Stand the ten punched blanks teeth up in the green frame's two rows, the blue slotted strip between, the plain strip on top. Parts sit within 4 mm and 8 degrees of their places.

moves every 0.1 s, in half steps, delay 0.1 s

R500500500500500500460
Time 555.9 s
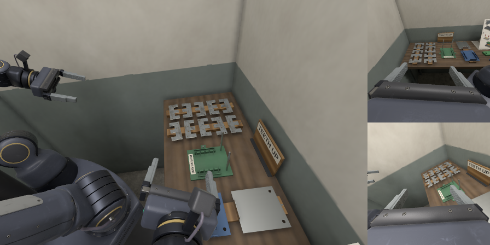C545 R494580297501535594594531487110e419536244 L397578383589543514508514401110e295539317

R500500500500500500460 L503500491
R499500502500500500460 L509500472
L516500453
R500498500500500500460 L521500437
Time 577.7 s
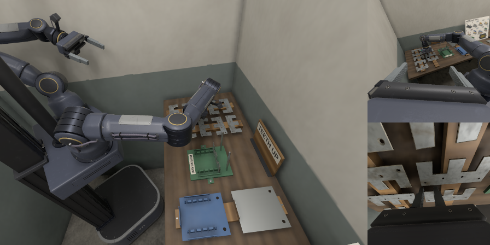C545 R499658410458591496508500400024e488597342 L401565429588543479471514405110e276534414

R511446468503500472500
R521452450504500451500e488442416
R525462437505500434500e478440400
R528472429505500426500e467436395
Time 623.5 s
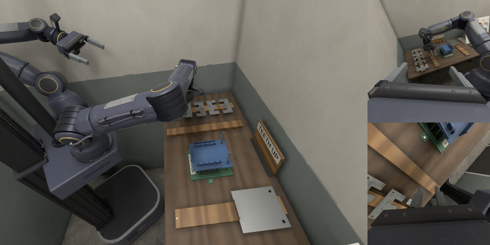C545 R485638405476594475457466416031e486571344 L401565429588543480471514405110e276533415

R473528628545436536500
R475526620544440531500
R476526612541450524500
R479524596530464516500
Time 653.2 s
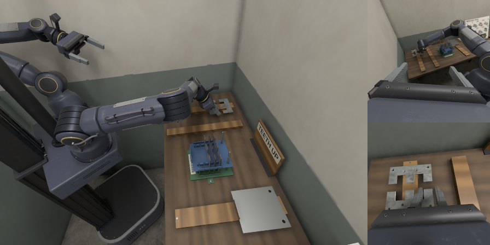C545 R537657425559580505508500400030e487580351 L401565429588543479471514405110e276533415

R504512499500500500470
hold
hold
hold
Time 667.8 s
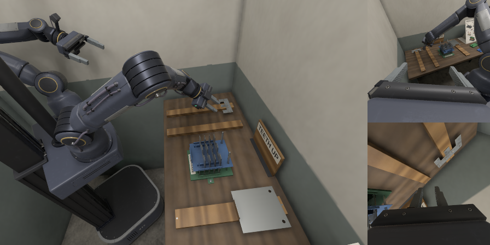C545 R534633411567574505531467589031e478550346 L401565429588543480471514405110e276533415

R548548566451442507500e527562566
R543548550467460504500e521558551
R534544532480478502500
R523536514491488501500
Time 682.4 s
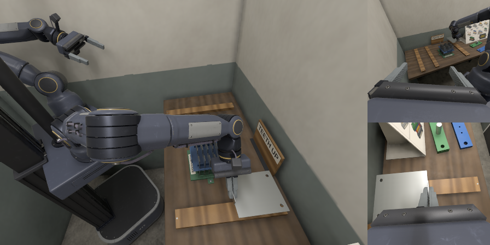C545 R527633305505584446400500490003e462550302 L401565428588543479471514405110e276533415

R448422569
R441442577
R436460584e485466520
R433476589
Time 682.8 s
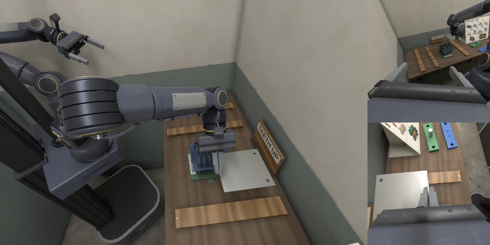C545 R515620320505584446400500491003e457539306 L401565428588543479471514405110e276533415

R433492589501502498500
R437504582
R444512574e518504521
R455512561
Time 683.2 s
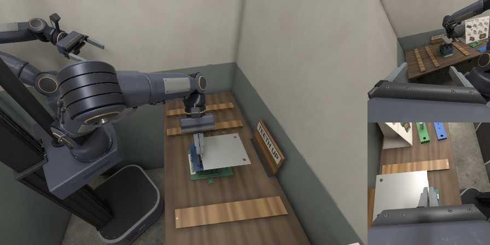C545 R503620337505584446400500491003e459537311 L401565428588543479471514405110e276533415

R463512549
R472508535
R482506523
R489502513
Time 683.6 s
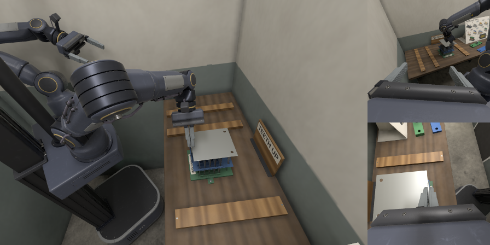C545 R497623345505584446400500491003e462539314 L401565428588543479471514405110e276533415

hold
hold
hold
R499500502499500496500
R499504502
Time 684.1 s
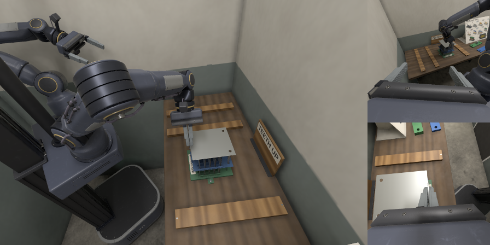C545 R496623345505584446400501492003e462539315 L401565428588543479471514405110e276533415

R497508501
R498508499501500498500
R497510501
R497510501
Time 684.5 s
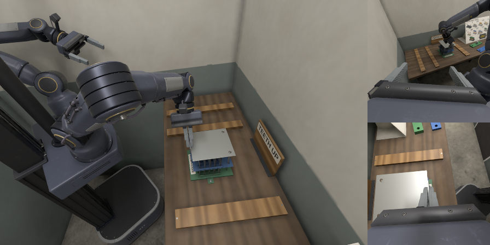C545 R496626345505584446400501492003e463540315 L401565428588543479471514405110e276533415

R497512501
R500510500
R500508500
R499506502e506510496
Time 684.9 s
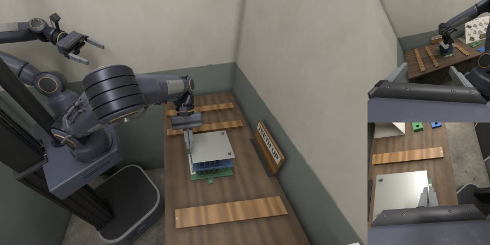C545 R496629345505584446400501492003e465541315 L401565428588543479471514405110e276533415

hold
hold
hold
R498498499500500500521
hold
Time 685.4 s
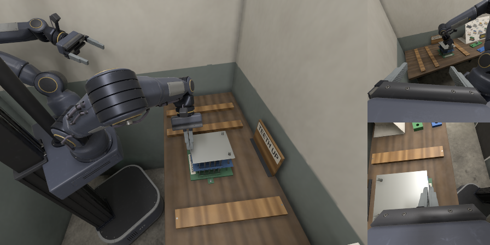C545 R496629346505584446400501491003e465543314 L401565428588543479471514405110e276533415

hold
hold
hold
R498500499
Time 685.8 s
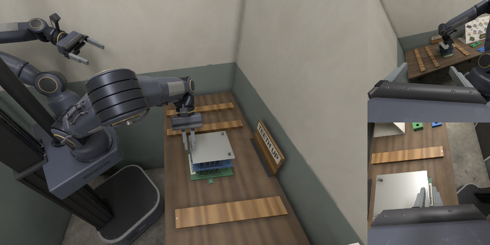C545 R496629345505584446400501491024e465543314 L401565428588543479471514405110e276533415

hold
hold
R497492501
R497478503
R491454508
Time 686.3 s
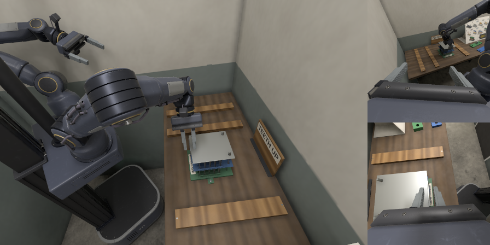C545 R496628346505584446400501492024e465541315 L401565428588543479471514405110e276533415

R482428511
R465412518500500500536e452446505
R443414521e445446507
R432426522e444448509
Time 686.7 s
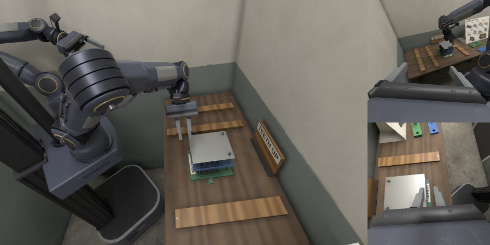C545 R489612349506584446400501491024e455531316 L401565428588543479471514405110e276533415

R435446519e453458510
R451466515
R465480512
R481490506
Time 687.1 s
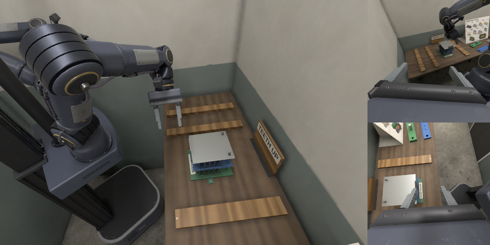C545 R479604352506584446400501491060e447524318 L401565428588543479471514405110e276533415

hold
R498498499
hold
hold
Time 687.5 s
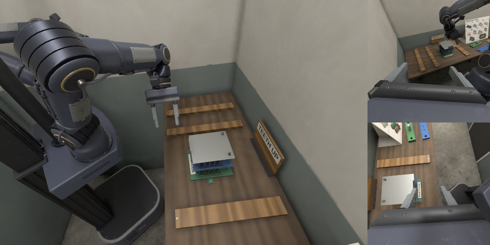C545 R478603353505584446400501491060e447524318 L401565428588543479471514405110e276533415

hold
hold
hold
hold
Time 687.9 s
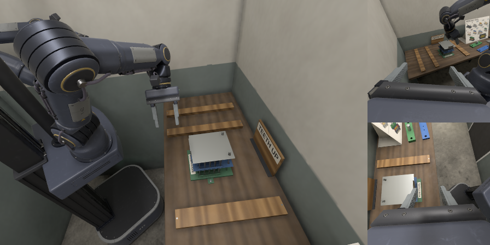C545 R478603352505584446400501491060e447524318 L401565428588543479471514405110e276533415

hold
hold
hold
hold
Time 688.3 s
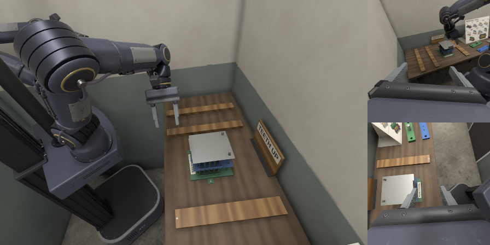C545 R478603352505584446400501491060e447524318 L401565428588543479471514405110e276533415

done
